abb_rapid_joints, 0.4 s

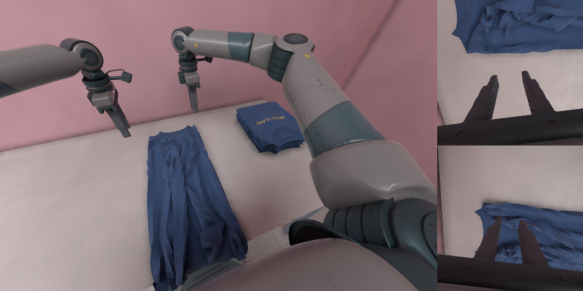R joints 104 26 -98 73 -78 92 -39, 721 -175 978, 0 0 -100, -100 8 0, 32. L joints 103 23 -97 80 102 -91 -34, 684 118 972, 0 0 -100, -100 0 0, 45. Torso joints 618. Base. Head -24 46. Camera 131 -33 1344, 63 -28 -72, -41 -91 0
T_ROB_R: MoveAbsJ [103.6,25.7,-97.9,72.8,-78.0,91.8,-38.7], vmax, fine, tool0;
T_ROB_R: g_MoveTo 31.6;
T_ROB_L: MoveAbsJ [103.4,23.4,-96.8,80.5,102.2,-90.7,-33.8], vmax, fine, tool0;
T_ROB_L: g_MoveTo 44.9;
Set_torso [617.6];
Set_base [0.0,0.0,0.0];
Set_head [-24.1,45.7];

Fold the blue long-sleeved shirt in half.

T_ROB_R: MoveAbsJ [103.4,21.9,-97.1,72.7,-77.8,91.8,-38.2], vmax, fine, tool0;
T_ROB_L: MoveAbsJ [103.4,23.5,-96.8,80.6,102.2,-90.7,-33.7], vmax, fine, tool0;
Set_base [10.2,-0.5,-2.7];
